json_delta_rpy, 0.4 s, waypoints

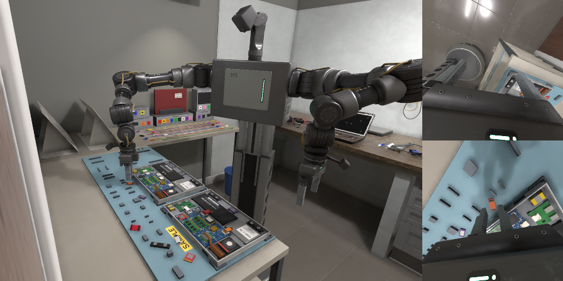R 462 -401 52, 0 0 -100, -84 -55 0, 24. L 397 338 159, 0 0 -100, 97 -26 0, 110. Base. Camera 1182 363 570, -85 -42 -32, -46 89 5

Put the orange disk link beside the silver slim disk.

{"right": {"position": {"x": -0.2, "y": 1.9, "z": -28.9}, "rotation": {"roll": 0.0, "pitch": 0.0, "yaw": 0.2}}, "left": {"position": {"x": -0.1, "y": 0.0, "z": 0.0}}}
